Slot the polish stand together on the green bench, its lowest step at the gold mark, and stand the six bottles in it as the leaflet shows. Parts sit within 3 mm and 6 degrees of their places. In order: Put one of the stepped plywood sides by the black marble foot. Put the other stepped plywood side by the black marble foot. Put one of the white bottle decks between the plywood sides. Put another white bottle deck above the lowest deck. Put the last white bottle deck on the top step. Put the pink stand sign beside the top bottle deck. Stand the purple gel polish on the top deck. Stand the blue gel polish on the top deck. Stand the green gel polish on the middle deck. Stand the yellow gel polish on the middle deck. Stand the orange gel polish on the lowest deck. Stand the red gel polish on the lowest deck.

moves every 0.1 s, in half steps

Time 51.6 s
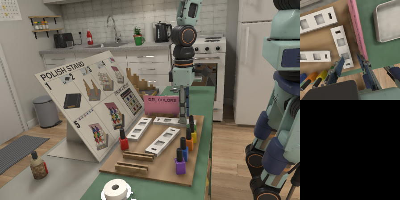C521 R523580427500600500531500595052e554429436

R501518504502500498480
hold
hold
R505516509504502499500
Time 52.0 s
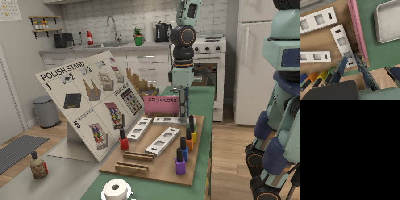C521 R523581427500600499531501595033e553429437

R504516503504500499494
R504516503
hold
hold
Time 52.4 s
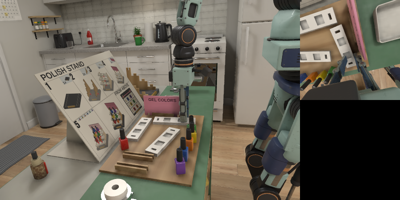C521 R523581428500600499531501595030e554429438

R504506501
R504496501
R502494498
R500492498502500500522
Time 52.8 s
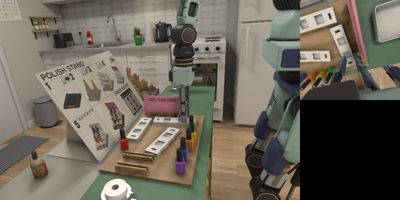C521 R524580428500600501531499595029e555428436

R501494496500496500500
R501494494500490500500
R501494492500488500500
R501494490500488500500
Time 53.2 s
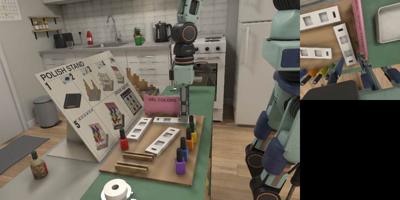C521 R524578426500600501525499597051e555427436

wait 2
R500500500
hold
R500502500
R498512500
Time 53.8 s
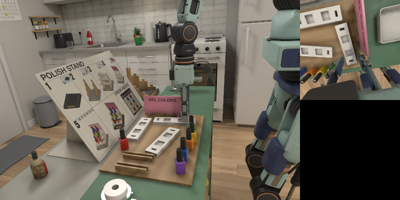C521 R524578426500600501523499597051e556427436

R498522500
R500522500
R500518502
R500510502
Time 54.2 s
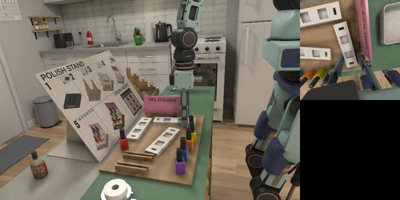C521 R524583426500600501523499597051e553430435

hold
hold
R500500500500500500480
hold
hold
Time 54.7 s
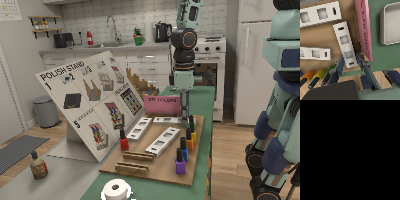C521 R524583426500600501523499597042e553431435

hold
hold
hold
hold
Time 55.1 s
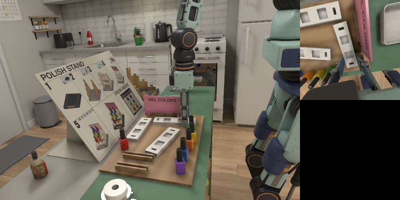C521 R524583426500600501523499597041e553431435

hold
R500482500
R500460500
R500436502500502500500
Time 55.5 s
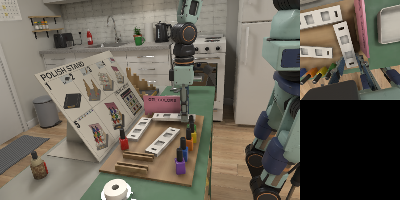C521 R523579426500600501523499597041e555427436

R497418504500506500500
R494402511500516500500
R491398519500528498500
R485404530500536498500e559452527
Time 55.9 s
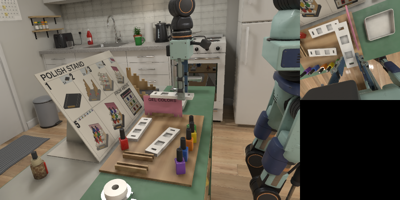C521 R522558428500600501535500594041e568414440

R480416538500536500500
R479430545500538500500
R478446551500538498500
R476460555500536498500
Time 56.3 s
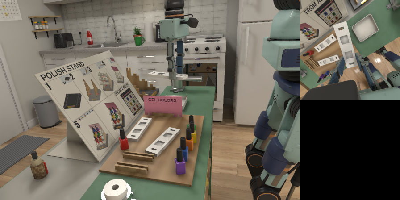C521 R518542438500600500560499580041e577408445

R473472561500536500500
R474484565502538500500
R474496567502538500500
R471506571502536502500
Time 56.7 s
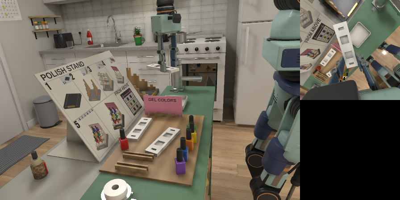C521 R512539454501600501582499557041e576409448

R471514573500536502500
R471522573500536500500
R467528574502536500500
R463534571502538500500
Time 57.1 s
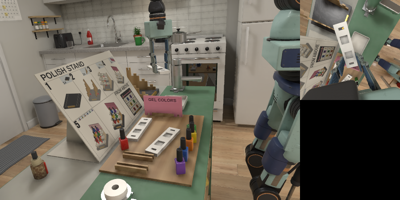C521 R506543468501600500594499535041e569414453

R463538571502538502500
R462542567502536502500
R460544567502536502500
R459546561500536502500
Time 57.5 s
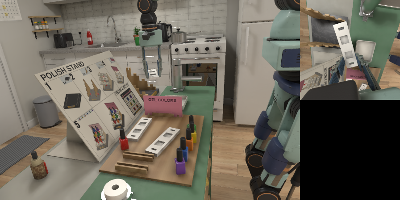C521 R496553484502600500600498504041e558424458

R459546559500538502500
R462546549502536502500
R468544542502536500500
R473540532502530500500
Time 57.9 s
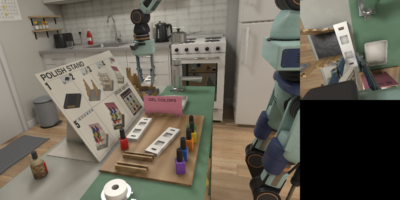C521 R489562494502600500598498479041e549437463

R478536523502522502500
R488530512502512502500
R497522504
R498510500
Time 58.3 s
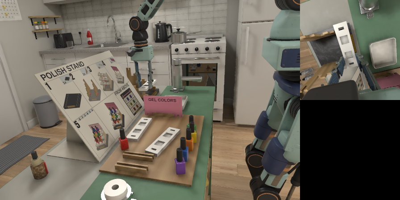C521 R486570497501600501595499468041e545443465

hold
R500500500
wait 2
R498502500
R496506499498502500500
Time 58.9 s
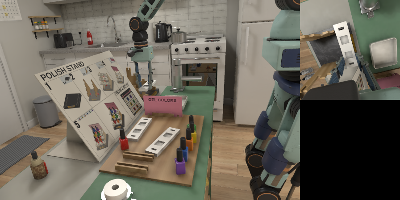C521 R486570497501600501595499469041e545444465

R496510499
R498510502
R500510502
R500510500
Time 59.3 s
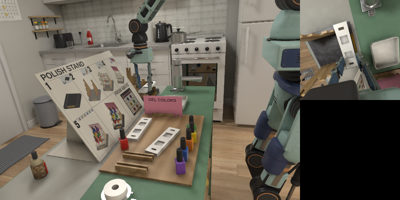C521 R485572498501600500595499468041e544446466

R500512500
R500512500
R500510500
R500508500
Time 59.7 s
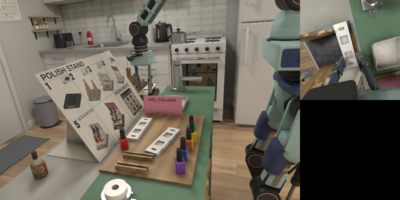C521 R485575498501600500595499468041e543448466

hold
hold
R502506500500500500511
hold
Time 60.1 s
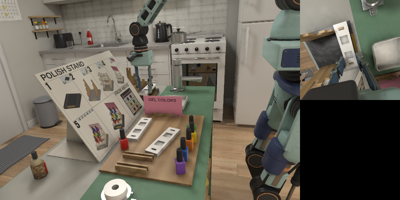C521 R485575498501600501595499468042e543447466

R500504500
hold
hold
hold
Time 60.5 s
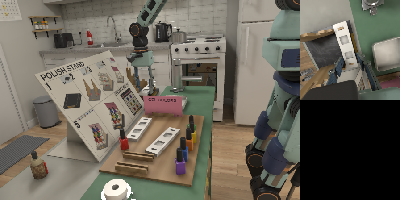C521 R485575498501600501595499468052e543448466

R500484500
R500464500
R500450498
R503448490
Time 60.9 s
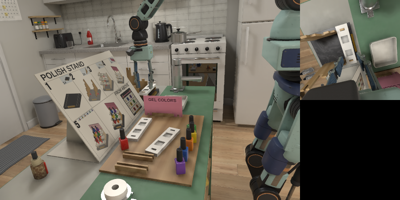C521 R486567497501600501595499468052e545443465

R509450467
R515452442
R518462420
R516472407
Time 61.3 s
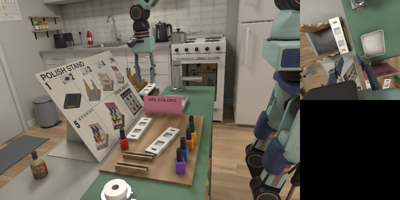C521 R489558483500600501595500468052e550433457

R509484400
R501490397
R495496400
R488500401498498500500
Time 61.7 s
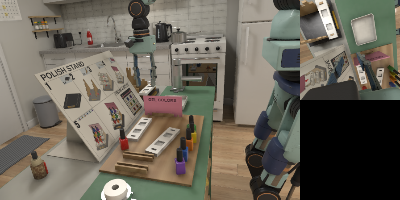C521 R488556461501600501595500468052e553429445

R485508399
R482514400
R480518402
R480524404
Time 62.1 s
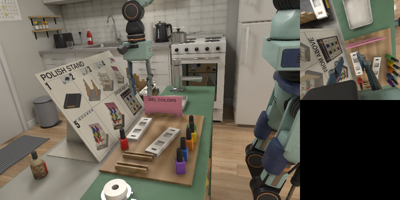C521 R484559439501600501595500468052e552432433

R483534409
R486542417
R490548430
R495550451
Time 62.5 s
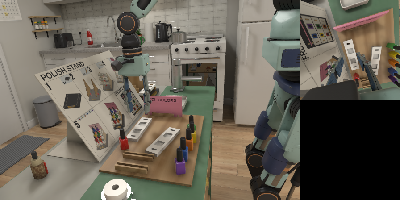C521 R482569422501600501595499469052e548441424

R498548469
R498542484
R499530492
R500520498
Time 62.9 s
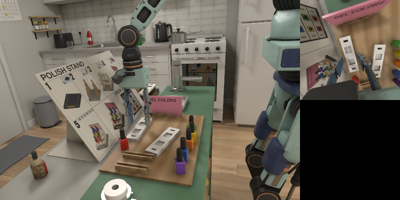C521 R482577419501600501595499468052e546447421

R500510500
hold
R500500500
hold
R500502500
R500512500
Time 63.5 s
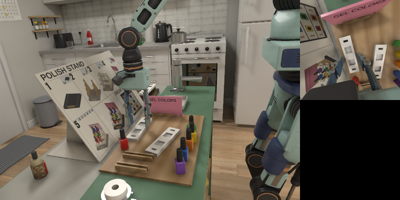C521 R481578419500600500595500469052e545448421

R502522502
R502522502
R500518500
hold
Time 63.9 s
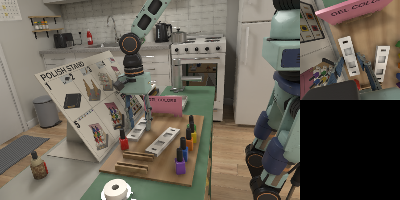C521 R482582419501600500595500469052e544451421

hold
R500500500500500500479
hold
hold
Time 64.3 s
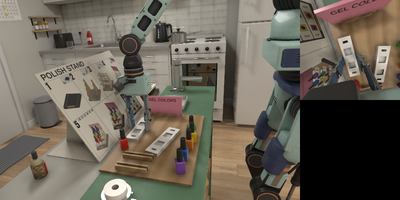C521 R482583419501600500595500469042e544451421

hold
hold
hold
hold
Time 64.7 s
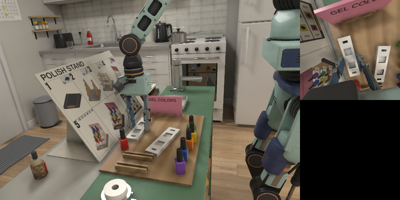C521 R482583419501600500595500469041e544451421

hold
R500480500
R500458502
R501432510
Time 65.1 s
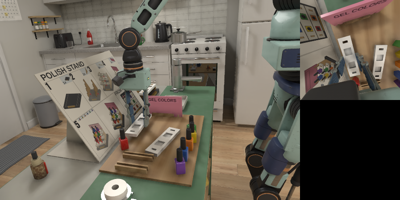C521 R481578419500600500595500469041e545448421

R503416519
R505408535
R507412552
R508422566e524448544
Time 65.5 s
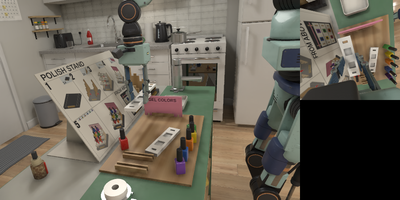C521 R483557428500600500595500469041e552435426

R509434578
R509446586
R508454594
R510466596
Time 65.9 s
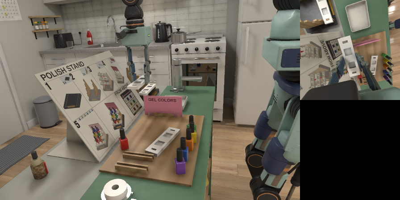C521 R485547445500600500595500468041e556426436

R507474600
R505482604
R505490604
R501500603
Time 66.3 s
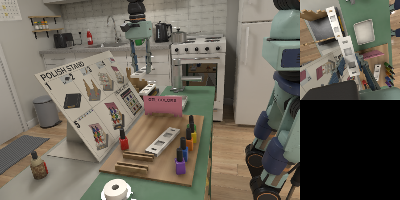C521 R486542471501600500595499469041e557425447

R499508603
R493516604
R489522601
R484532595
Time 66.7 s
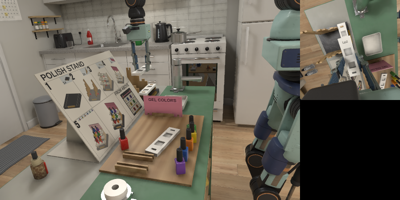C521 R485547493501600499595499468041e552431459

R481538588
R479542574
R479544558
R484542540
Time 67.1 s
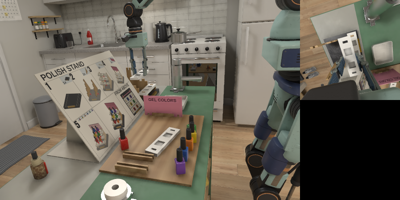C521 R480556508502600500595498468041e547443469

R488538525
R494530511
R497520504
R500510500
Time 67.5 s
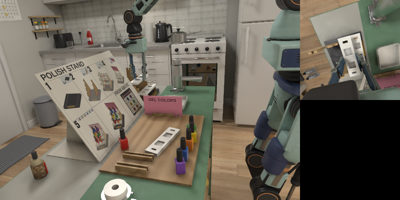C521 R479562511501600500595499468041e544449472

hold
hold
hold
R498500502
R496504501
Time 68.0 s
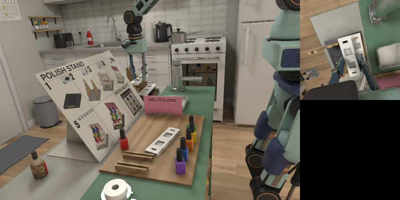C521 R479562511501600500595499468041e544449472

R496508501
R496510501
R498510500
R500510500
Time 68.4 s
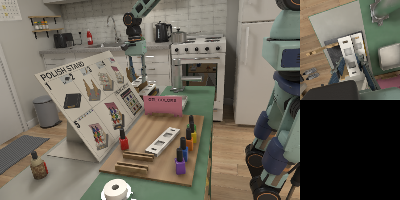C521 R478565511501600500595499468041e543451472

R500510500
R500512500
R500512500
R500510500
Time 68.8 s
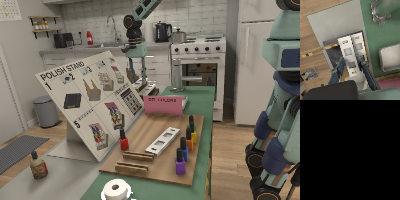C521 R478567511501600500595499468041e543452473

R500506500
hold
hold
R500500500
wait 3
R500500500500500500511
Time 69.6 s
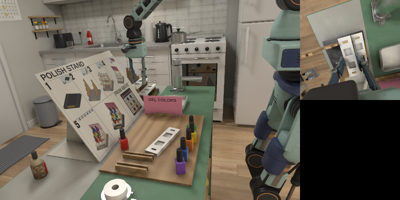C521 R478567511501600500595499468041e543453473

hold
hold
hold
hold
hold
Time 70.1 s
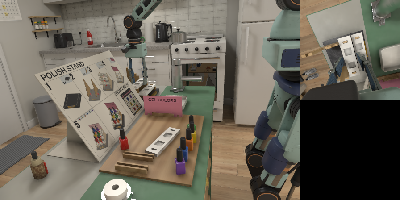C521 R478567511501600500595499468052e543453473

R503484490
R511468477500502500500
R521460453500506500500
R531464428500508500500
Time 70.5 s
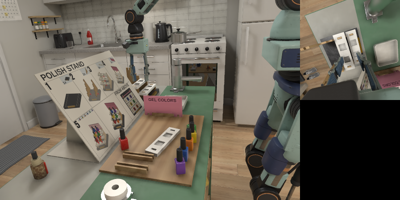C521 R481562506500600500594499466052e545445469

R534470408500506500500
R535478400500506498500
R531486397500506498500
R530490395500506498500
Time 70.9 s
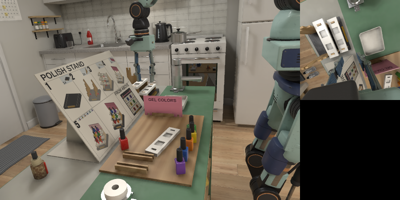C521 R489556481500600501592500461052e551432455

R526494395500506498500
R524498392498504498500
R520502394498504498500
R516504391498506500500
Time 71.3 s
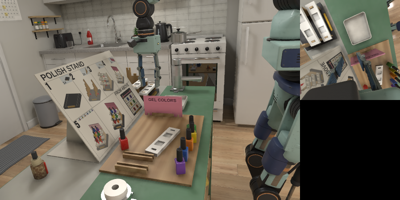C521 R494556458501600501591500458052e555427442

R514508391500506500500
R514510393500504498500
R512512393498504500500
R514516393498504500500
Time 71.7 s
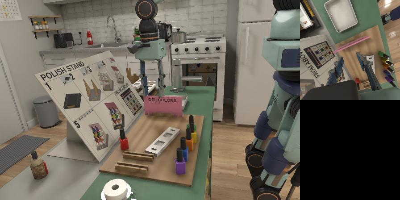C521 R496558434500600500589500454052e558426429

R514520395500506500500
R512524393500506500500
R513530399500506500500
R512534403498506500500
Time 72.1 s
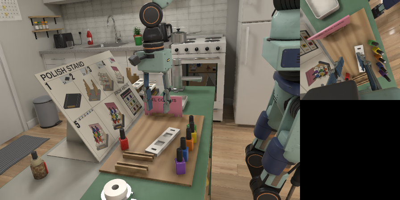C521 R499564411501600501587500450052e560430416

R513540413498506500500
R513542429500506500500
R509542451500504500500
R507540469
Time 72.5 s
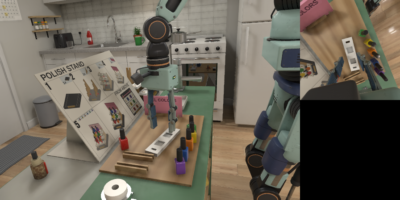C521 R502573398501600501585500447052e559438406

R502532486498502502500
R501522494
R500510500
hold
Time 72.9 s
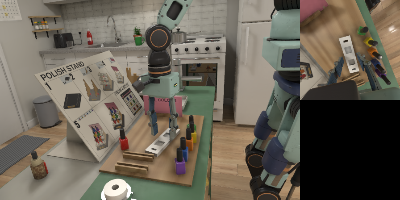C521 R502578396500600501584500446052e558441404

hold
R500500500
R500502500
R500512500
R500524500
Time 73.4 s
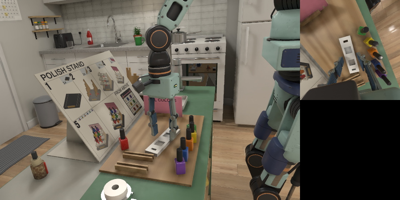C521 R502579396500600500585500447052e557441404

R500524500
R500518500
R500510500
hold
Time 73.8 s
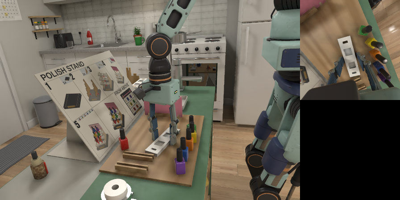C521 R502583396501600501585500447052e556444404

hold
R500500500500500500480
hold
hold
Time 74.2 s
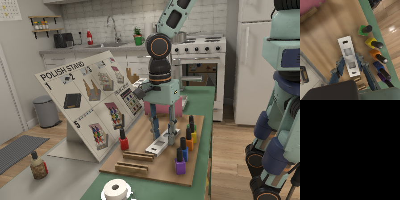C521 R502583396501600500585500447042e556444404

hold
hold
hold
hold
hold
